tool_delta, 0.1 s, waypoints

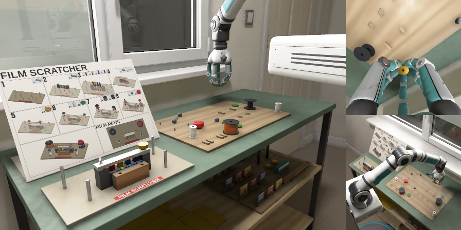R 205 212 1167, 0 100 1, -58 -1 82, 21, tips 0 -19 147, 18 -6 147, 11 14 147, -11 14 147, -18 -6 146. Base. Camera 1103, -1 29 96, 100 2 0

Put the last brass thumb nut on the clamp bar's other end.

R613449492502501426486t500512494i484507491m492487492r510487491l513503493 B500500500
